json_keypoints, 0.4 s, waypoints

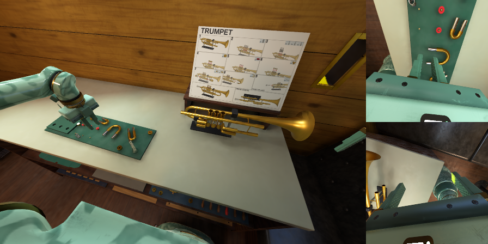R 360 -360 240, -1 0 -100, -87 -50 1, 110. L 397 496 100, 0 -1 -100, 98 -21 0, 22. Base. Head 15 48. Camera 145 20 525, 65 17 -74, 26 -97 0
{"right": {"points": [361.7, -360.1, 360.3, 416.7, -327.7, 239.7, 304.0, -392.4, 240.9]}, "left": {"points": [396.7, 497.8, 220.4, 417.2, 492.0, 100.5, 376.2, 501.0, 100.4]}, "base": [0.0, 0.0, 0.000], "head": [0.261, 0.839]}

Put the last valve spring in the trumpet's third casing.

{"right": {"points": [361.8, -359.9, 360.3, 416.8, -327.6, 239.6, 304.1, -392.4, 241.0]}, "left": {"points": [364.1, 603.6, 188.9, 384.4, 598.9, 68.9, 343.3, 607.5, 69.0]}, "head": [0.258, 0.839]}
